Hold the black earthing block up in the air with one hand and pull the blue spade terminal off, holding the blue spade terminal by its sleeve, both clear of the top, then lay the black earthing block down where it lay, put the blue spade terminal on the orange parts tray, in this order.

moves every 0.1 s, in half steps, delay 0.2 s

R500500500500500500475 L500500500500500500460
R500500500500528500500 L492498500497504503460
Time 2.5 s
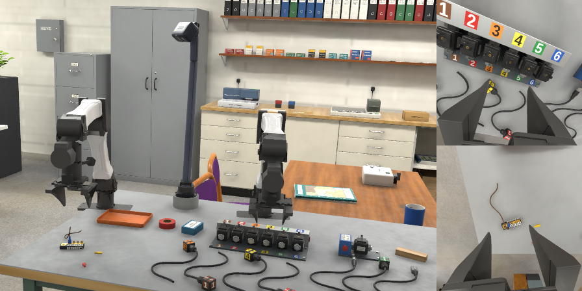C512 R397629612500600500600500495075 L546634605500600499600500496075

R500500500500572500500 L477494497494508506460
R500500500500608500500 L465490496491514511500
R500500500500620500500 L452486494489520514500
R496508493503604494500 L443486494487524516500
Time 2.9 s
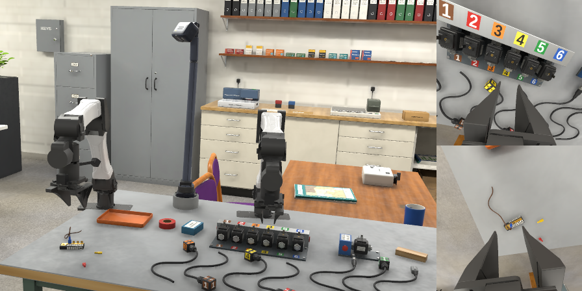C512 R397629612500600500594500467050 L543633604497600497600503492028

R490522484507570487500 L441484494486524517500
R482528479510544482500 L439484493484524518500
R473532479510532479500 L436484493484524518500
R470532479509530477500 L436484493486524517500
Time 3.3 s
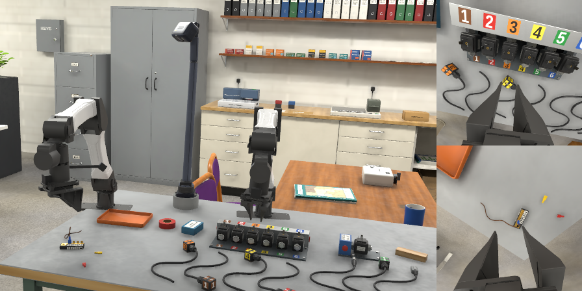C512 R396631610506600502559498419050 L532630603486598490597512477028

R473534476509532477500 L439484493486524517500
R476536473510532476500 L439484493484526518500
R480538472510532476500 L439486493484526518500
R487538473510532476500 L439486493484526518500
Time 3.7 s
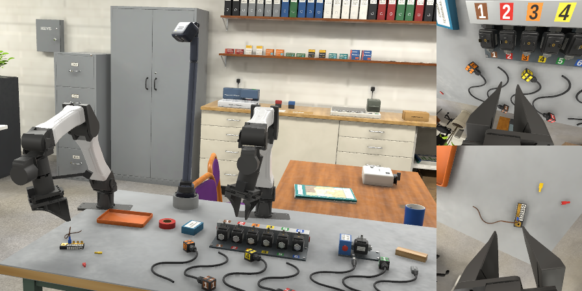C512 R390638606523597506539497408050 L519627602471594483589520459028

R494540475511534477500 L441484491486524517500
R500538477510530479500 L441482491486524517500
R503534480509526480500 L441482494486524517500
R504524487506518486500 L448486496487522516500
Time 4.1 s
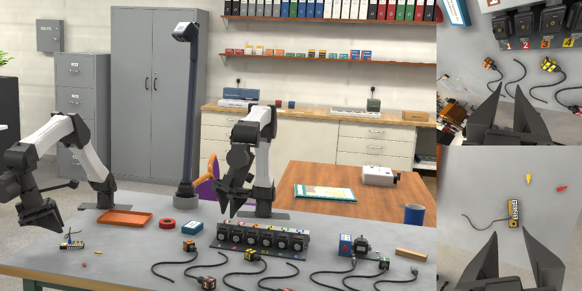C512 R389644601536593506521499402050 L509625600459589481580525445028

L458488497489518514500
R500506497 L470492498491512508500
R500502497500502500500 L483496500496506504500
hold
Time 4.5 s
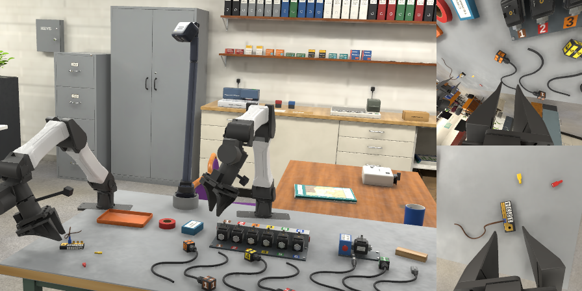C512 R389648599544590506511501401050 L500622599448583480569527433028

L499498501
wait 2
R501512499501502499500
R506522500501502499494
R508532500503502500500
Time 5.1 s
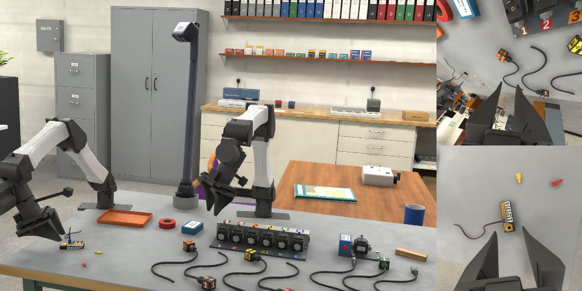C512 R389648599544590505510501401050 L499622599448583480569527432028

R510536499503502500494
R510532499
R508524500
hold
